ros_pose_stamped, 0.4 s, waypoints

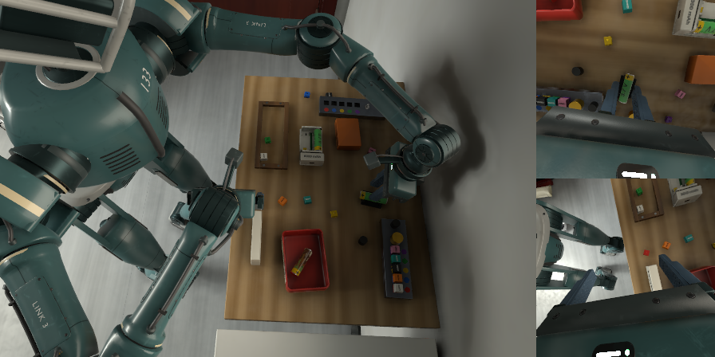R 312 1 122, -20 45 -87, 91 42 1, 110. L 577 184 69, -23 -8 -97, -28 96 -2, 24. Base. Camera 513 -245 841, -19 40 -90, 89 46 2
right_pose: {position: {x: 0.3116, y: 0.0006, z: 0.1216}, orientation: {x: -0.521, y: -0.814, z: -0.141, w: 0.215}}
right_gripper: {position: 0.1100}
left_pose: {position: {x: 0.5770, y: 0.1837, z: 0.0685}, orientation: {x: 0.139, y: -0.983, z: 0.025, w: 0.119}}
left_gripper: {position: 0.0239}
base: {forward: 0.0000, left: 0.0000, turn_left: 0.000}

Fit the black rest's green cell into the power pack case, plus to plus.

right_pose: {position: {x: 0.3116, y: 0.0005, z: 0.1220}, orientation: {x: -0.521, y: -0.814, z: -0.142, w: 0.215}}
left_pose: {position: {x: 0.5804, y: 0.1924, z: 0.0610}, orientation: {x: 0.116, y: -0.987, z: 0.018, w: 0.109}}
base: {forward: -0.0001, left: -0.0002, turn_left: 0.000}
